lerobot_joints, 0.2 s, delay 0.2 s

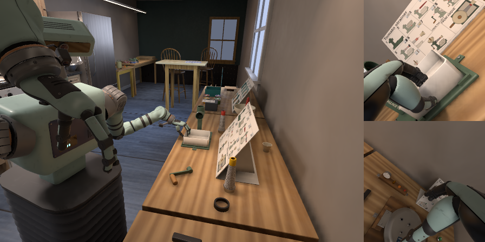R joints 112 85 -59 109 131 -114 89, 462 -252 442, 0 0 -100, 100 0 0, 81, tips 13 -10 103, 18 89 104, 3 90 105. L joints -20 22 62 105 95 -72 -23, 241 625 42, 38 9 -92, -90 -20 -39, 20, tips 13 -23 104, 20 -56 105, 5 -56 105. Torso joints 227. Base. Camera 695 -427 598, -38 84 -37, 91 42 2
{"right_j1.pos": 112.4, "right_j2.pos": 85.3, "right_j3.pos": -59.4, "right_j4.pos": 109.3, "right_j5.pos": 131.1, "right_j6.pos": -113.6, "right_j7.pos": 89.2, "right_grip.pos": 100, "right_thumb_x.pos": 12.6, "right_thumb_y.pos": -10.4, "right_thumb_z.pos": 103.3, "right_index_x.pos": 17.8, "right_index_y.pos": 89.0, "right_index_z.pos": 104.3, "right_middle_x.pos": 3.4, "right_middle_y.pos": 89.6, "right_middle_z.pos": 105.3, "left_j1.pos": -19.8, "left_j2.pos": 22.3, "left_j3.pos": 61.7, "left_j4.pos": 105.0, "left_j5.pos": 95.3, "left_j6.pos": -71.7, "left_j7.pos": -23.2, "left_grip.pos": 25, "left_thumb_x.pos": 12.6, "left_thumb_y.pos": -22.7, "left_thumb_z.pos": 103.9, "left_index_x.pos": 19.9, "left_index_y.pos": -55.5, "left_index_z.pos": 105.1, "left_middle_x.pos": 5.2, "left_middle_y.pos": -55.7, "left_middle_z.pos": 105.4, "t1.pos": 226.7, "forward.pos": 0.0, "left.pos": 0.0, "turn_left.pos": 0.0}

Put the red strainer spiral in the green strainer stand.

{"right_j1.pos": 112.3, "right_j2.pos": 85.3, "right_j3.pos": -59.4, "right_j4.pos": 109.4, "right_j5.pos": 131.0, "right_j6.pos": -113.5, "right_j7.pos": 89.2, "right_grip.pos": 100, "right_thumb_x.pos": 12.6, "right_thumb_y.pos": -10.3, "right_thumb_z.pos": 103.3, "right_index_x.pos": 17.8, "right_index_y.pos": 89.0, "right_index_z.pos": 104.3, "right_middle_x.pos": 3.4, "right_middle_y.pos": 89.6, "right_middle_z.pos": 105.3, "left_j1.pos": -20.0, "left_j2.pos": 22.7, "left_j3.pos": 62.3, "left_j4.pos": 106.2, "left_j5.pos": 95.4, "left_j6.pos": -72.7, "left_j7.pos": -21.4, "left_grip.pos": 26, "left_thumb_x.pos": 12.6, "left_thumb_y.pos": -21.5, "left_thumb_z.pos": 104.3, "left_index_x.pos": 20.2, "left_index_y.pos": -55.8, "left_index_z.pos": 105.3, "left_middle_x.pos": 5.2, "left_middle_y.pos": -55.9, "left_middle_z.pos": 105.4, "t1.pos": 227.2, "forward.pos": 0.0, "left.pos": -0.2, "turn_left.pos": 0.0}
